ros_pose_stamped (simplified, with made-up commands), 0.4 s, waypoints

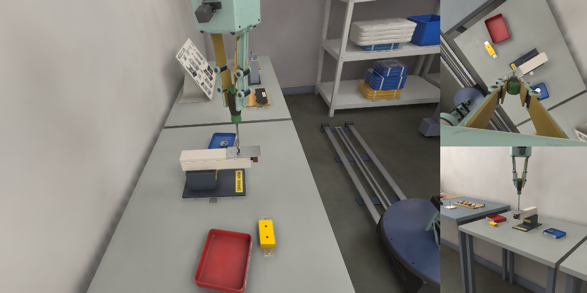R 907 142 309, -1 0 -100, 77 -64 -1, 30. Camera 882 706 570, 11 -80 -58, -99 -6 -11
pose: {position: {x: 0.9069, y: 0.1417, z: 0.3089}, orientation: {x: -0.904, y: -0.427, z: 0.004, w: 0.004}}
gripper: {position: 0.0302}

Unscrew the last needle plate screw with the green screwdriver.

pose: {position: {x: 0.9076, y: 0.1411, z: 0.3071}, orientation: {x: -0.719, y: -0.695, z: 0.001, w: 0.001}}
gripper: {position: 0.0217}
